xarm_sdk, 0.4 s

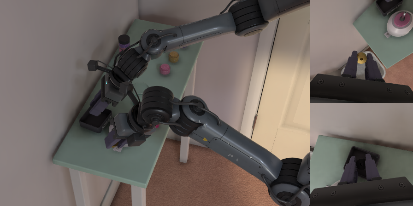R 727 -69 59, 55 14 -82, 25 -97 0, 23. L 608 142 172, 54 -10 -84, -74 -53 -41, 22. Base. Camera 374 882 1094, 12 -69 -71, -98 -18 1
right.set_servo_cartesian([727.0, -69.1, 59.0, 180.0, -34.9, 14.3])
right.set_gripper_position(207)
left.set_servo_cartesian([608.1, 142.3, 172.2, -153.7, -20.9, -64.4])
left.set_gripper_position(202)
base.move(0.0, 0.0, 0.0)

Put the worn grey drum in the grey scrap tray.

right.set_servo_cartesian([726.7, -69.1, 33.5, 180.0, -34.8, 14.4])
right.set_gripper_position(151)
left.set_servo_cartesian([608.4, 142.3, 172.6, -153.7, -21.0, -64.3])
left.set_gripper_position(1)
base.move(0.1, 0.0, 0.0)
